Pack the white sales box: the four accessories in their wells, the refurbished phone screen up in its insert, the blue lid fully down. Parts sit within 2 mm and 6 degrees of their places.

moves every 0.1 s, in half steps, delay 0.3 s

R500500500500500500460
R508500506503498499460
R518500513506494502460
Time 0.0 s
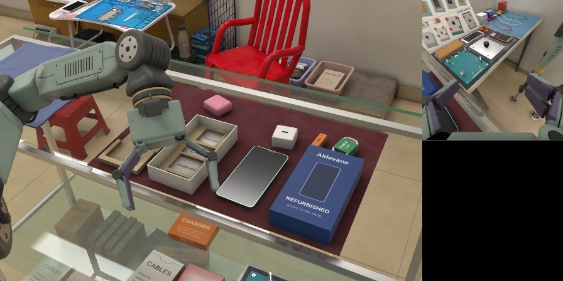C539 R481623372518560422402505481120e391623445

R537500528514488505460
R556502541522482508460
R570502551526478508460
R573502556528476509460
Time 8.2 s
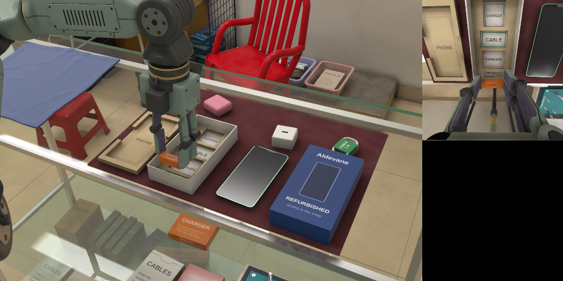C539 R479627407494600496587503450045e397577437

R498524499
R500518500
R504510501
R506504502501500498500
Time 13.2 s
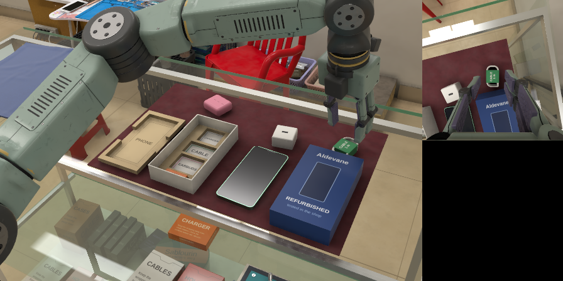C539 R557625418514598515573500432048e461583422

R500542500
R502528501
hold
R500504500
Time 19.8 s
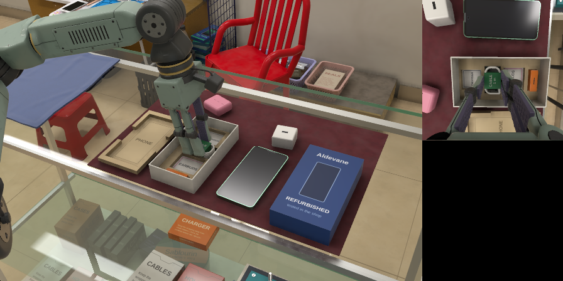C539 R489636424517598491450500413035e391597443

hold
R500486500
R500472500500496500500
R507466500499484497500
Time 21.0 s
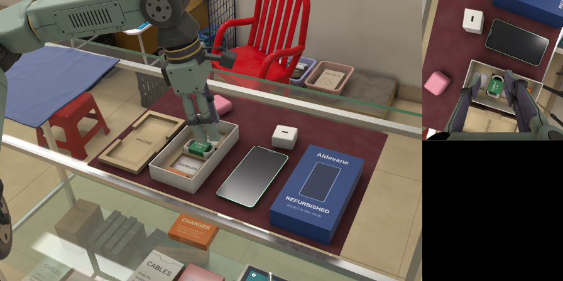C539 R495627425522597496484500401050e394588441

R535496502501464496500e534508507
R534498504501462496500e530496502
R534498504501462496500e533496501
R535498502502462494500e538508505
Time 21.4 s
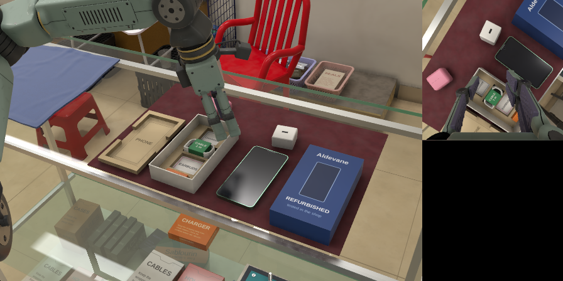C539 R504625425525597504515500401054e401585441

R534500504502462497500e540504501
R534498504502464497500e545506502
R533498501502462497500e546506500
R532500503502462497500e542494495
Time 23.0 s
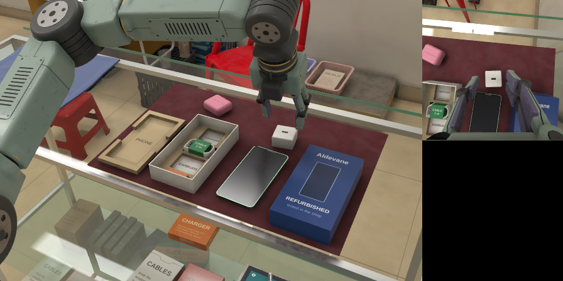C539 R530625428513593533593500462054e437582435

hold
hold
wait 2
R500510500
R500520500
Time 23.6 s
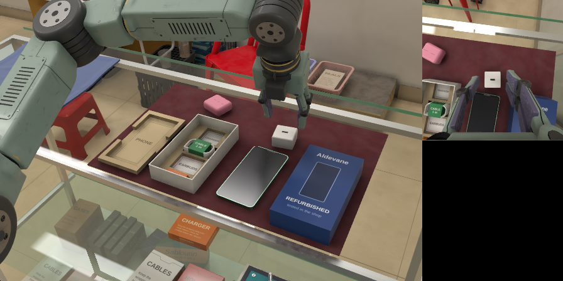C539 R530625428513593533593500464054e437582435

R500536500
R498546499
R498540499
R500526500
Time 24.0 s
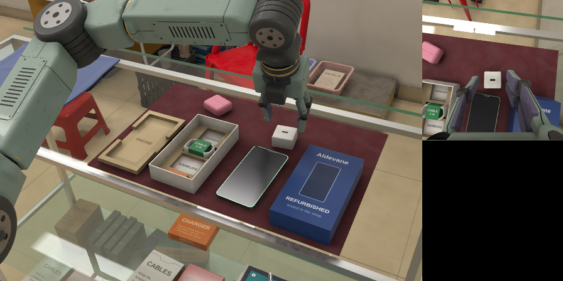C539 R530629428513593533593500464054e437583435

R500514500
R500506500
hold
hold
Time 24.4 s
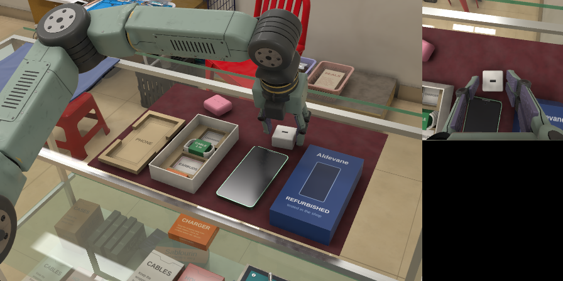C539 R530635428513593533593500464054e437586437

R500500500500500500478
hold
hold
hold
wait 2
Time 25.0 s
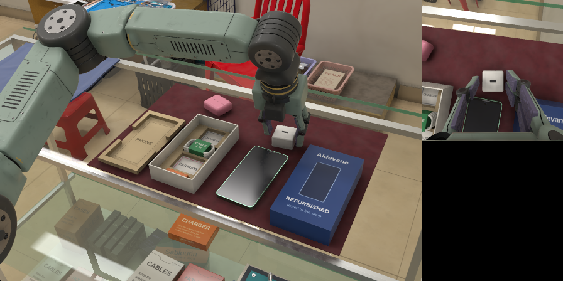C539 R530635428513593533593500464047e437586437

hold
hold
hold
hold
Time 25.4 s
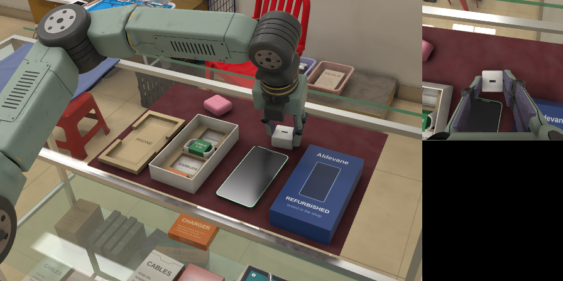C539 R530635428513593533593500464041e437586437

R497484501500502500500
R490466500500504500500
R462452505499506502500
R432452511498508503500
R409466512498510503500
R396482513499512504500
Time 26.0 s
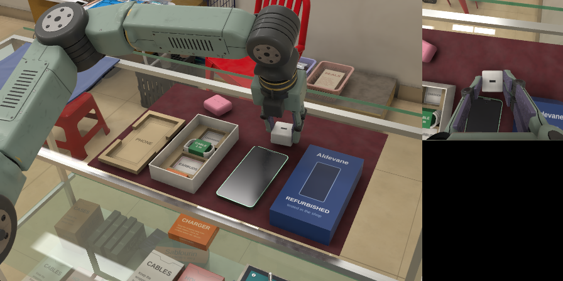C539 R529631428514593533592500462041e433583437

R395494515498510506500e400510514
R399498513498510506500e406516510
R423500510
R452500506499504504500
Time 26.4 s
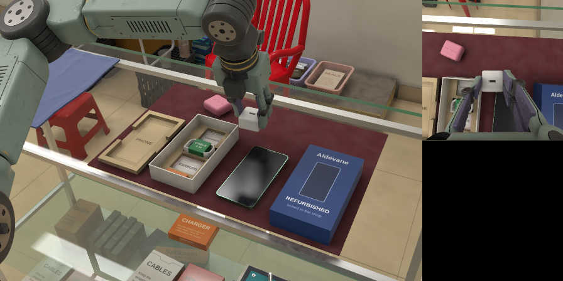C539 R512625430514594532590501455041e418582439

R478502504
R491502503499502502500
hold
hold
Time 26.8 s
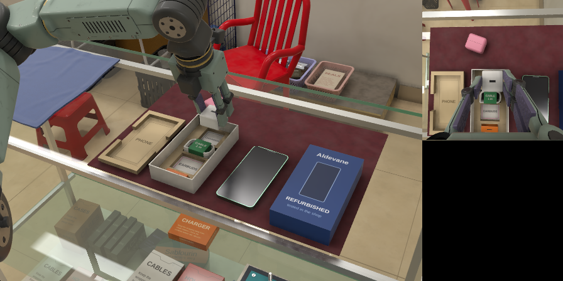C539 R495624433513594530587504451041e402584440

hold
hold
hold
R503510499497500508500
R503522499497500515500
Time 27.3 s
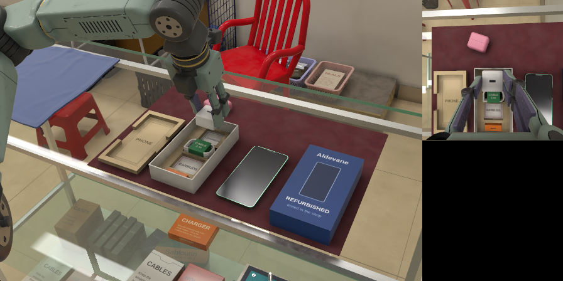C539 R494625433513595530587504450041e402584441

R503530499496500512500
R500530500499500504500
R500524500
R500516500
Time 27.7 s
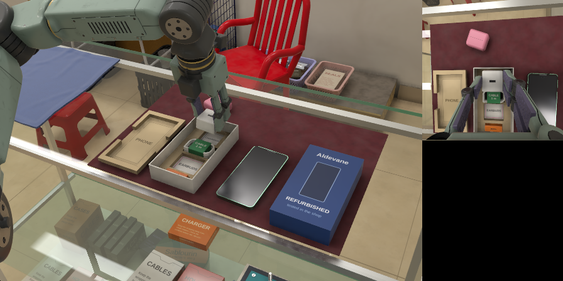C539 R495629433506596528586509450041e405584441

R504508501
R506504502
R503506499501500491500
R498508499504500483500
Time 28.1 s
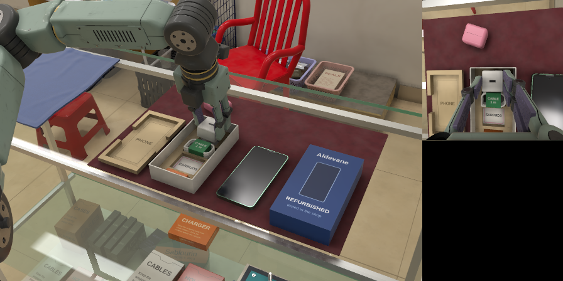C539 R495632433506596528586509450041e405586441

R494510498505500482500
R494510498505500486500
R497508501
R499504502499500497500
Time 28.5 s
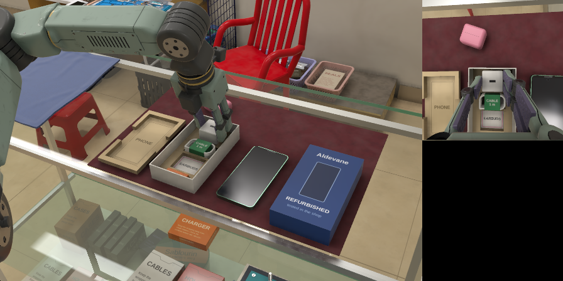C539 R495634433515594530587502450041e401588442

R500500500
hold
R500500500500500500510
R500500500500500500506
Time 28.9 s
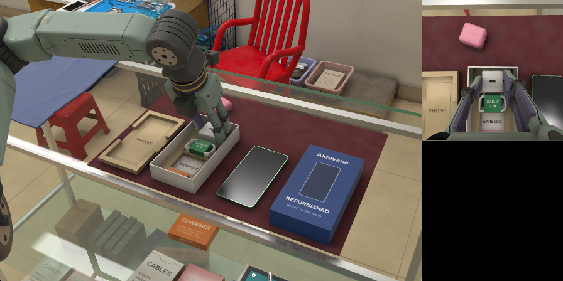C539 R495635433518593531587500450041e398590442

hold
hold
hold
hold
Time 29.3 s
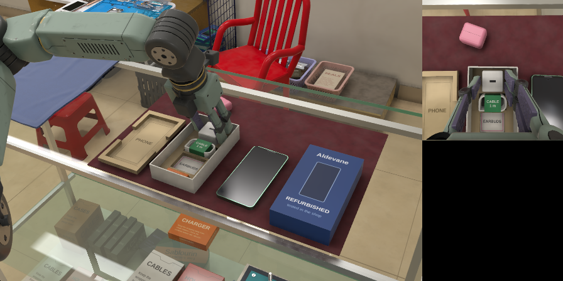C539 R495635433518593531587500450047e398590442

R500486500
R501470503500502500500
R500446514499510502500
R503434531498520503500
R507452561498528503500
R509484586499530502517e492532509
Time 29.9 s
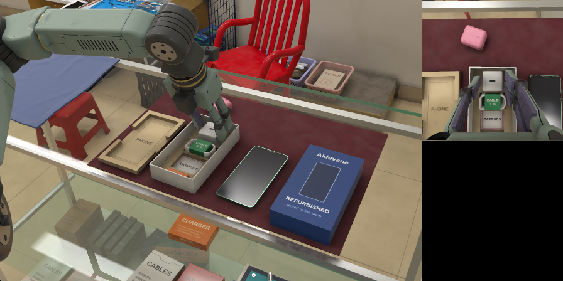C539 R495631433519593531586500449047e398588441

R509504596497528501500
R508508593497524501500
R506510565499518502500
R504512537502512501500
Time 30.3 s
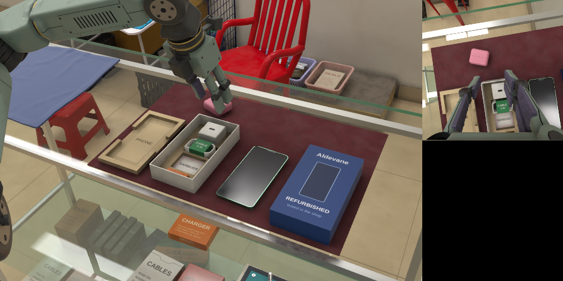C539 R496622445522594526576500435047e397590442

R503510517
hold
hold
R500500500500502500500
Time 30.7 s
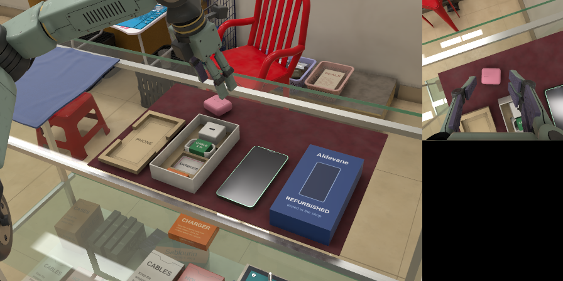C539 R497625460524595521566500425064e397595443

hold
R500500500500500500500
hold
hold
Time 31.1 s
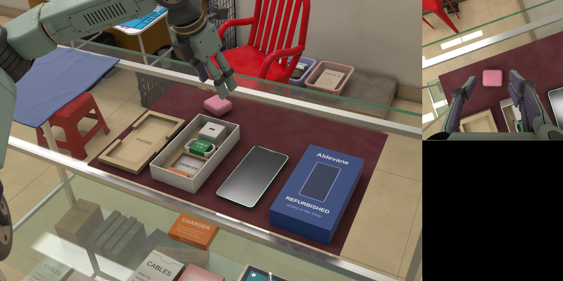C539 R497625460524595521565500424064e397595443

R500508500
R502520501
R502536501
R500546500
R500542500
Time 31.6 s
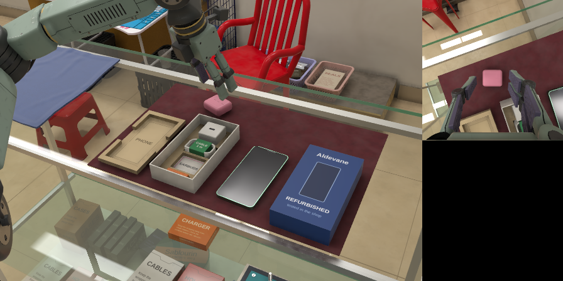C539 R497626460524595521565500424064e397596443

R499528502
hold
R498504499
R500500500
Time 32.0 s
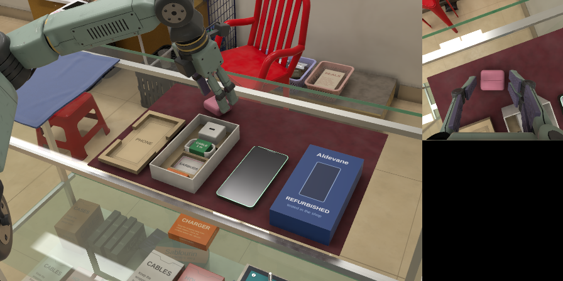C539 R497635460524595521565500424064e395600444

hold
R500500500500500500478
hold
hold
hold
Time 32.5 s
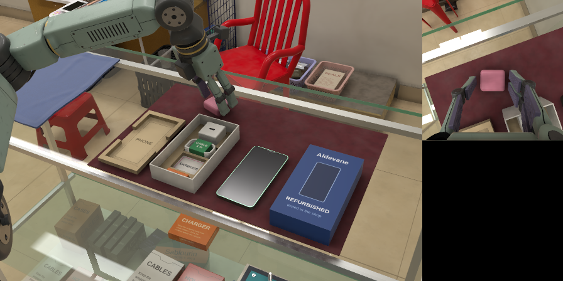C539 R497636460524595521565500424064e395600444

hold
hold
hold
hold
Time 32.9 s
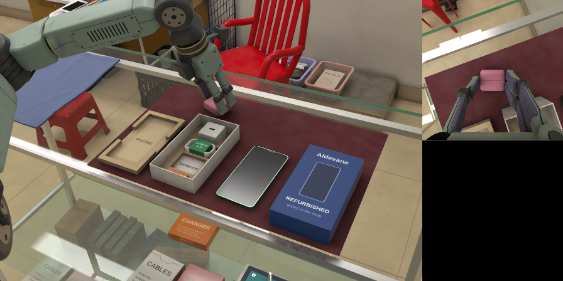C539 R497636460524595521565500424051e395600444

R500486500500498500500
R499472497500496500500
R495450482500492500500
R489440466497488501500
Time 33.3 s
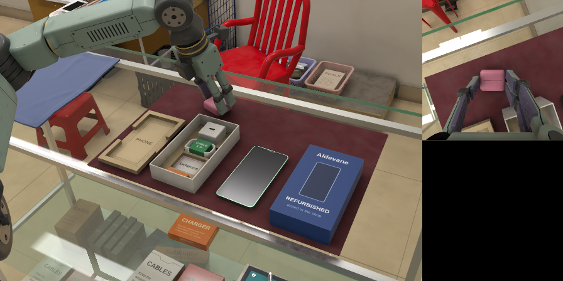C539 R497635460524595521565500424051e395600444

R482456439497484501500
R476484415497482501500
R473500406497482501500e489488495
R471502405497484501500
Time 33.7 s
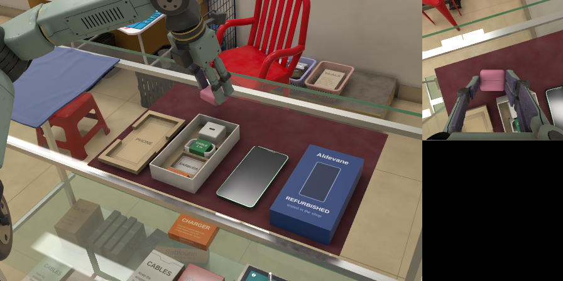C539 R495624453522595522572499430051e395593443

R471502405496484502500
R471500405494484501500
R473500406496484499500
R476502418497486501500
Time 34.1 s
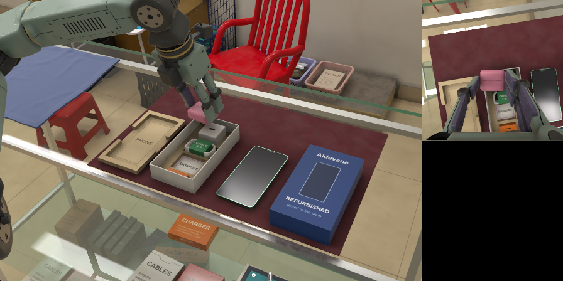C539 R490624435520595524579499439051e393591442

R483502437497490501500
R488500460497494501500
R494500481497496501500
R498500492
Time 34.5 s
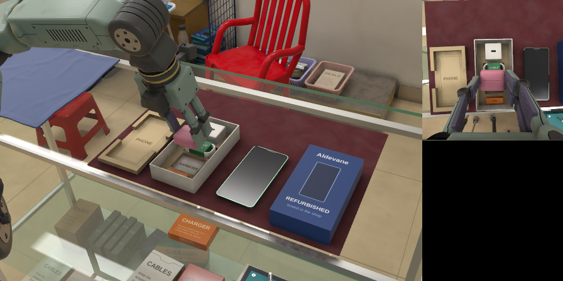C539 R484624416518595524586498448051e393584439

hold
hold
hold
hold
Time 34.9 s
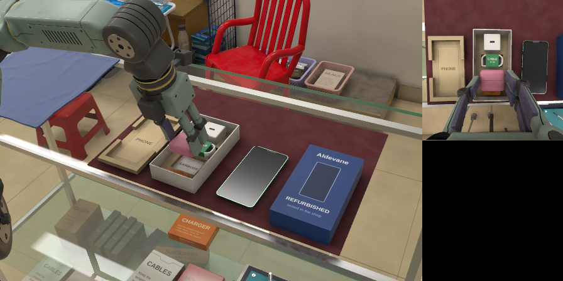C539 R483624413517596524586497450051e394583439

hold
R499512502494500498500
R499524502488500496500
R501530503489500498500e492536512
R499530502
R500524500
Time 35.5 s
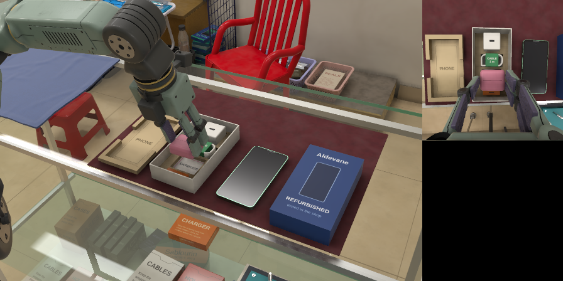C539 R483627413518596519586494450051e392586440

R500518500
R499510502
R499504504
R499504504507500500500
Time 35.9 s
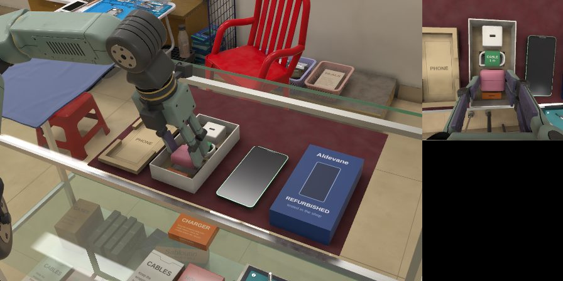C539 R483632413518597518586493450051e392589441

R500508500513500502500
R501510496515500503500
R502512494513500502500
hold
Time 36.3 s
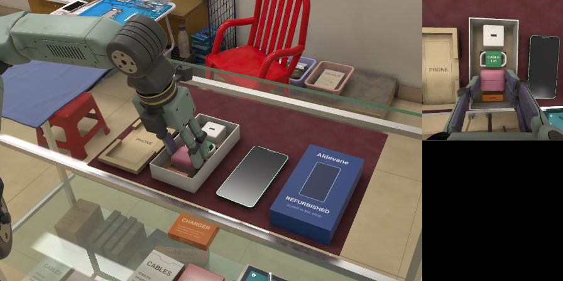C539 R483634414518596522586495450051e392588441

R499502497502500501500
R500502500
R500502500500500500500
R500502500500500500510
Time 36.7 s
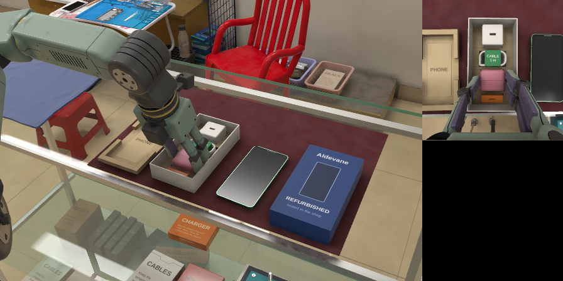C539 R483635413516595528586500450051e394586440

R500502500500500500506
hold
hold
hold
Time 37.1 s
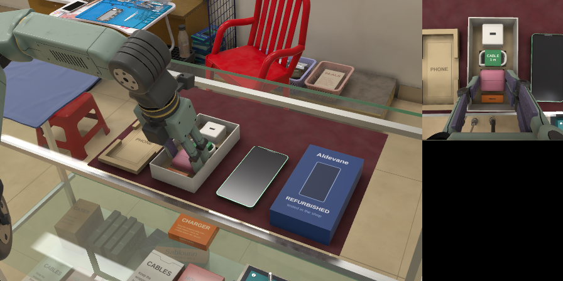C539 R483635413516595528586500450055e395586440

hold
R500484500
R499464502
R497438508497500501500
R490424518495500504500
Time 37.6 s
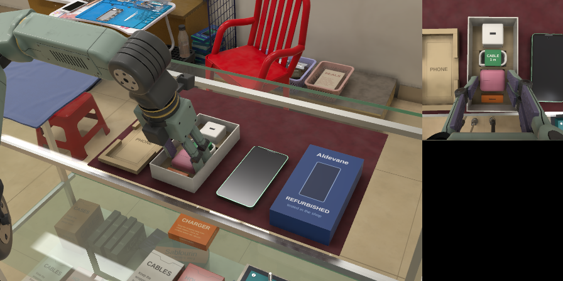C539 R483634413516595528586500450057e395585440

R473442547488498506500e473506496
R455468576482498512540
R445492593478498514540e443522495
R445504593479498512540e444506486
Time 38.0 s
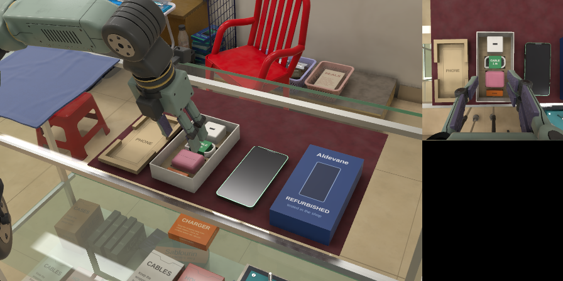C539 R481622416515596525586500450057e393582438

R451520585479498512540e456510489
R456536574482498512537e465502488
R472540551486498510500e480496491
R488532521492498504500
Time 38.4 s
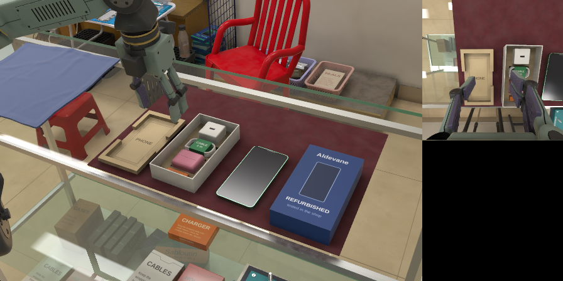C539 R469621437505600508587500451077e380587437

R497520505
R499510502499500502500
R500502500
hold
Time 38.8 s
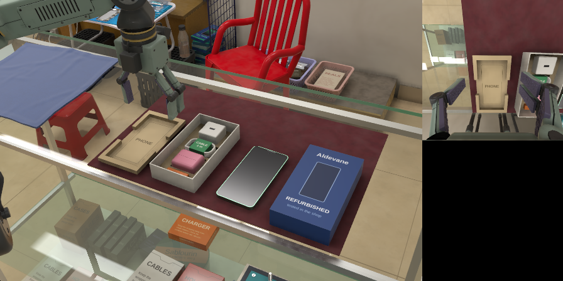C539 R465628444501600500588499452106e377588436

hold
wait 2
R500510500
R500522500
R500540500
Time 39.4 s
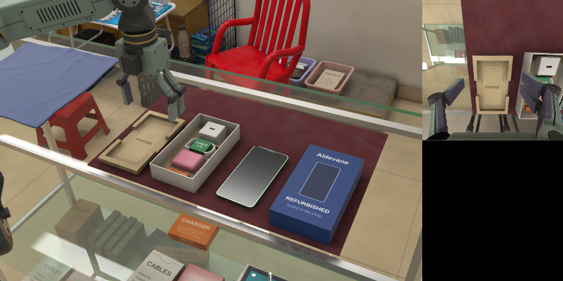C539 R465628444500600500588500452106e378588436

R500550500
R502544501
R500530500
R500514500
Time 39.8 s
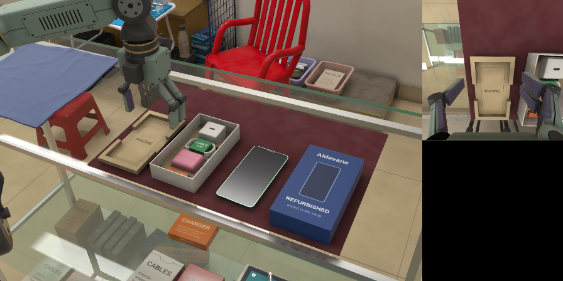C539 R465636444500600500588500452106e377591437

hold
hold
R500500500501500498479
hold
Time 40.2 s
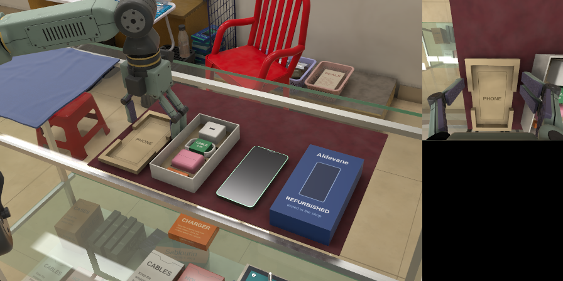C539 R465640444500600500588500452106e376593438

hold
hold
hold
hold
hold
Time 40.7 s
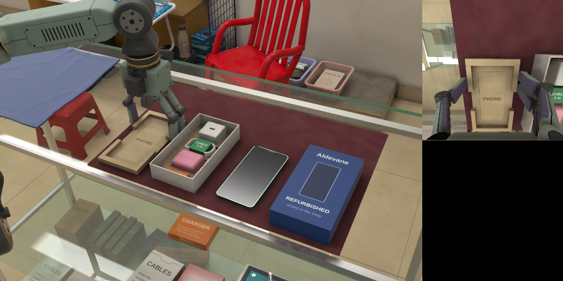C539 R465640444501600500588500452094e376593437

hold
R500488500
R504472498
R513450492500502500500
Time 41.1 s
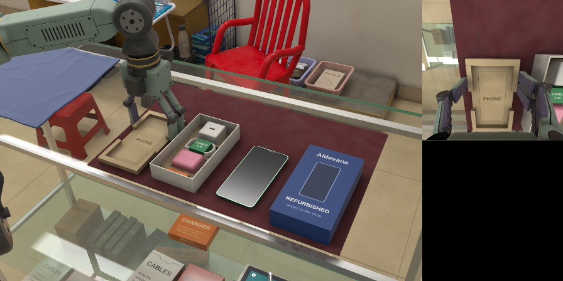C539 R465640444501600500588500452093e376593437

R524436483
R543450469501504503500
R557472459
R550490466500502500500
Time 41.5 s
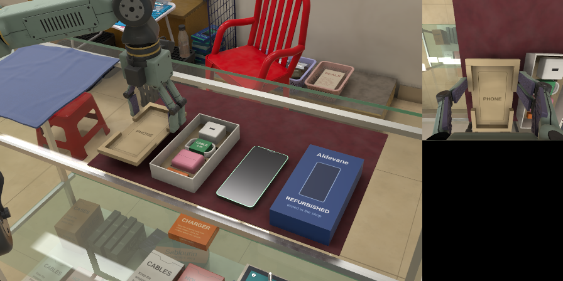C539 R468630442501600500587500451093e379588437

R531498480
R516500491
hold
R501500498
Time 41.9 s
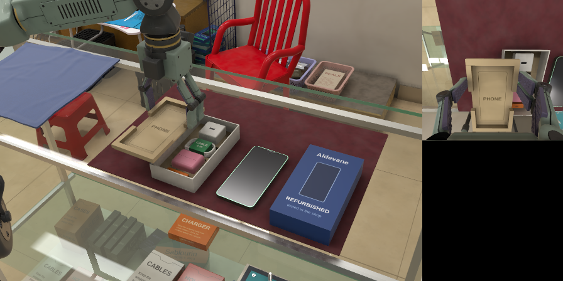C539 R477627435500600501586501450093e389583438

hold
R500500500
hold
hold
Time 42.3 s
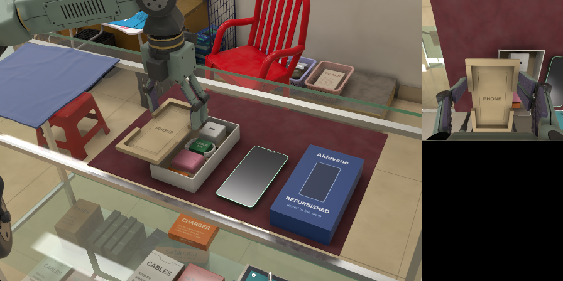C539 R478627435500600500587500450093e390583438

hold
R513500495498500499500
R531502490497500498500
R553506483495500497500e547510513
R567508481493500495500
R557512484
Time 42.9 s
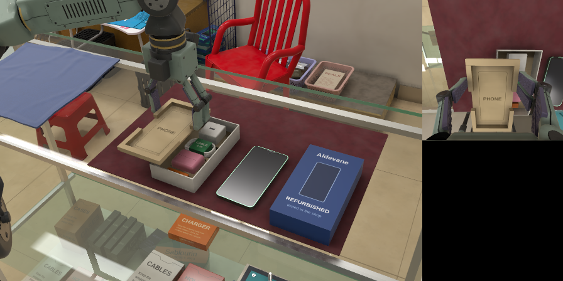C539 R481627434501600499586499450093e392583439

R537514489
R516514494499500497500
R504514498
R501510503
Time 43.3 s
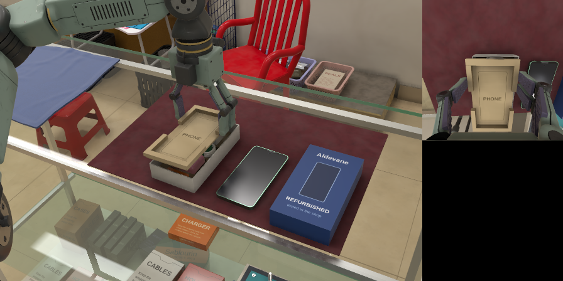C539 R493629430502600496586496450093e403585441

R501504506
R499500504
R498500503502500501500
R499504502503500502500
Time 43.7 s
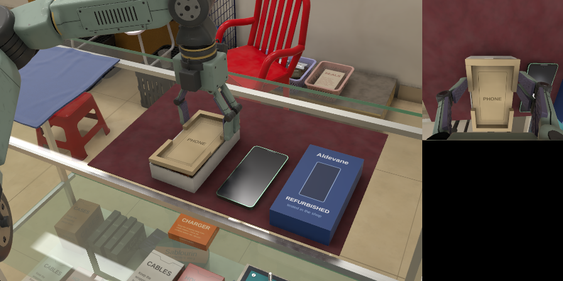C539 R493631431503600496586495450093e403586441

R500506500507500505500
R501506498507500505500
R501504498505500503500
hold
